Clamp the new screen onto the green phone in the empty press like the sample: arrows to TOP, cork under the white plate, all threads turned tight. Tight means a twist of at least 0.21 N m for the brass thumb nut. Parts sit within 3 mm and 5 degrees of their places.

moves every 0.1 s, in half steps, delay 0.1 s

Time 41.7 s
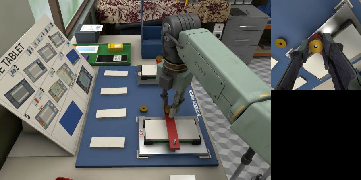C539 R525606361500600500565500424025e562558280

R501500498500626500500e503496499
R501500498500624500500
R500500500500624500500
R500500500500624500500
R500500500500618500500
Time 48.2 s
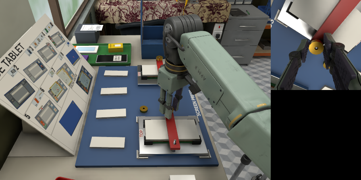C539 R525606360500600500420500440032e561563280

R501500503500400500500
R501498503500380500500
R500498504502374501500
R499500504502374501500
R499500504500374500500e509456504
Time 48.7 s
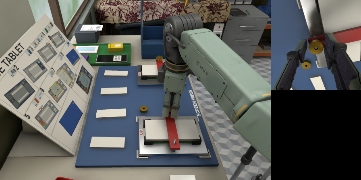C539 R525606361500600500488500401034e562557280

R499500504501374498500
R499500504500374500500
R497500503502374501500
R496500500502374501500
R496500500500374500500e505480504
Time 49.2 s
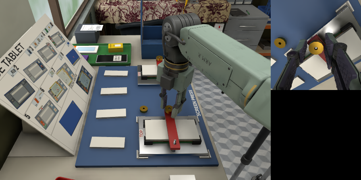C539 R525606362500600500584500445034e565546281

R496500500500374500500e501488503
R496500500500374500500e500498500
R497500497500374500500e501500498
R497500497500374500500e504494500
R497498497500376500500e501502498
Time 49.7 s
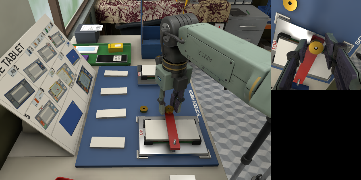C539 R524606362500600500586500550034e565543282

R499500497500376500500e503500499
R500500496500374500500e500510496
R500500496500372500500
R500500496500372500500e501504496
R501500496500374500500e505498498
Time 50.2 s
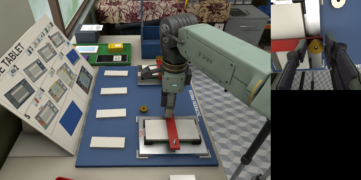C539 R523606361500600500494500600034e566542281

R503500497500386500485e503502497
R501500496500434500500
R500500500500490500500
R499502502500554500500
R499500502498600499500e484538498
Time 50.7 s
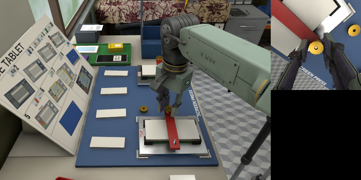C539 R524606360500600501430500571027e567543281

R497500503500624500500
R497500503500626500500
R499500504499624502500
R499500504499624502500
R500500504500626500500
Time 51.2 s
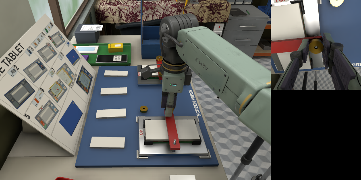C539 R524606361500600500520500598025e563552280

R500500504500626500500e487542501
R500500504500626500500e491526501
R503500503500626500500e500500500
R503500503501626498500
R504500501501624498500e503496499
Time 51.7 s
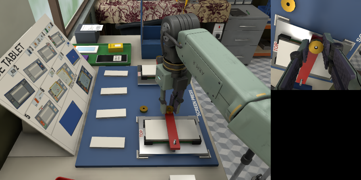C539 R524606362500600499597501524025e561558281

R504500501501624498500e503494497
R504500500500626500500
R504500500500626500500e504500495
R504500500500624500500e506494496
R505500498500624500500
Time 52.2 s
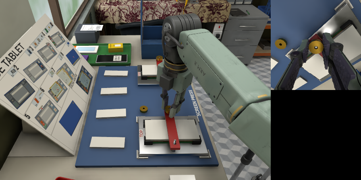C539 R525606362500600500566500425025e561559280

R503500497500624500500e503500499
R503500497499628497500e504496495
R501500496499626497500
R501500496498626499500
R500500496500618500500
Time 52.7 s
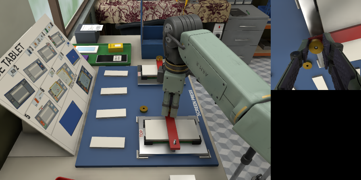C539 R525607361500600500463500407025e562559280

R501500496500576500500
R501500498500530500500
R501500498498506499500
hold
hold
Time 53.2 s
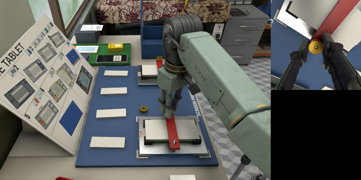C539 R525607361499600500419500442025e561564280

R503500499500492500510
R503500499500476500509
R502500501500438500500
R501500503500400500500
R500500504500380500500
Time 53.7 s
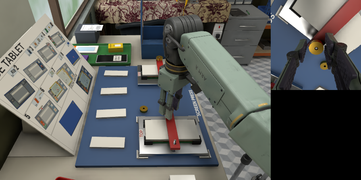C539 R525607361500600500431500427034e562562279

R500498504500374500500
R499498504500374500500
R499500504500374500500
R499500504502374501500
R497500503502374501500
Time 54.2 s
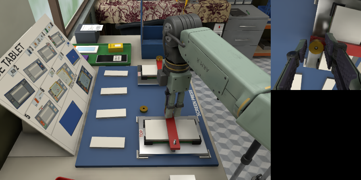C539 R525607362500600499532499405034e563553280

R497500501502372501500
R497500501500376500500
R496500500500374500500
R496498500500374500500e503486503
R496500499502374501500e502498501
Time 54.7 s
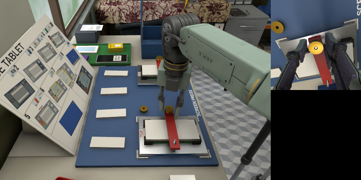C539 R524607362500600500599500486034e565543282

R496500499502376501500e497514497
R497500497500374500500
R497500497500374500500e498504499
R497500497500374500500e503498499
R499500497500374500500e501506496
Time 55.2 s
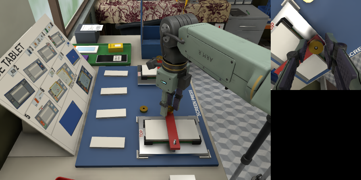C539 R524606362500600500557500582034e566542282

R500500496500374500500e505496498
R501500496500376500500e502506494
R502500494500376500500e504502495
R503500497500384500485
R501500498500430500500
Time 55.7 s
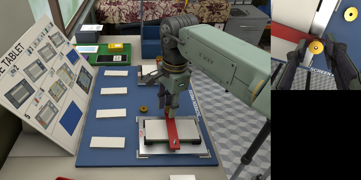C539 R524607361500600500453500588034e566543281

R500500500500490500500
R499500502500554500500
R497500501500600500500e485542494
R497500503500622500500
R497500503500624500500
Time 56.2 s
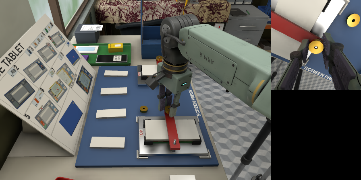C539 R524606361500600500457500590026e566545281

R499500504500626500500
R499500504500628500500
R500500504500626500500
R500500504502624501500
R500500504502624501500e490542498
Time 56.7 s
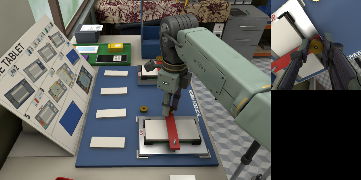C539 R524607362500600500562500579025e562555281

R503500503500626500500e496516499
R503500503500624500500e500498500
R504500501500626500500
R504500501500628500500e503496497
R504500501500624500500e503494499
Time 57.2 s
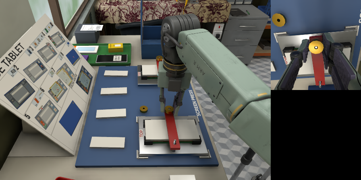C539 R524607362500600500598500481025e561559280

R504500500500624500500
R504500500500626500500e503500497
R505500498501624498500e505494498
R503500497500624500500
R503500497498626499500e504498495
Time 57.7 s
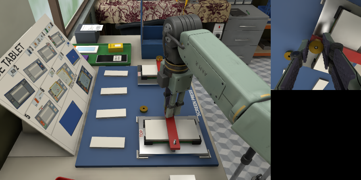C539 R525607361499600500528500404025e562558280

R501500496498626499500e503494497
R501500496498628499500
R500500496498618499500
R501500496498576499500
R501500498500532500500
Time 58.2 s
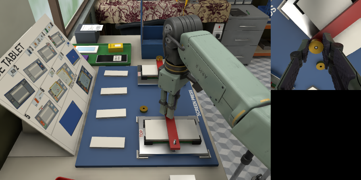C539 R525607361499600500428500431025e562561279

hold
hold
R503500499498478499510
R503500499498454499509
R504500501500418500500
